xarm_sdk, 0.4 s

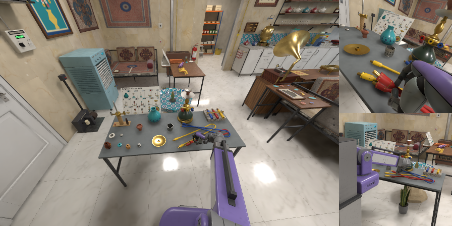R 610 0 59, -7 38 -92, 88 45 12, 0, tips 18 37 104, 19 56 104, 7 34 77, -8 30 70, -17 31 63. Base. Camera 40 175 858, 76 4 -65, 5 -100 0
arm.set_servo_cartesian([610.1, -0.5, 58.9, 172.5, -21.4, 119.7])
arm.set_gripper_position(0)
arm.move_thumb(17.7, 37.2, 104.4)
arm.move_index(19.4, 56.4, 104.4)
arm.move_middle(6.5, 33.7, 77.5)
arm.move_ring(-7.8, 29.8, 70.0)
arm.move_little(-17.2, 30.6, 62.6)
base.move(0.0, 0.0, 0.0)

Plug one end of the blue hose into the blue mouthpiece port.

arm.set_servo_cartesian([652.9, 9.9, 106.5, 174.4, -26.8, 101.5])
arm.move_thumb(18.4, 43.6, 100.4)
arm.move_index(21.0, 48.9, 99.4)
arm.move_middle(6.5, 33.7, 79.0)
arm.move_ring(-8.8, 29.8, 70.5)
arm.move_little(-16.8, 30.7, 63.7)
base.move(0.0, 0.1, 0.0)
